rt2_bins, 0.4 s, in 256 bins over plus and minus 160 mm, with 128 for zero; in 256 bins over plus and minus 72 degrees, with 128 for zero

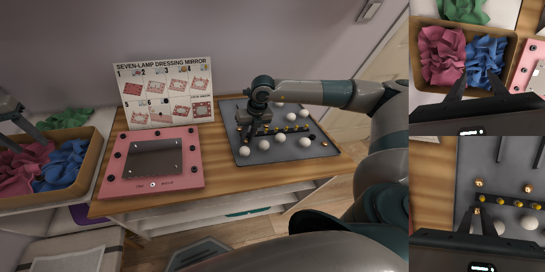R 488 -346 25, 1 0 -100, -20 -98 0, 24. L 611 412 156, 0 0 -100, 12 -99 0, 60. Base. Head -19 49. Camera 129 -25 568, 62 -21 -76, -33 -95 0

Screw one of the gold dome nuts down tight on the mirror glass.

0 127 147 171 127 128 133 255 128 128 128 128 128 128 136 128 128 128 128 128
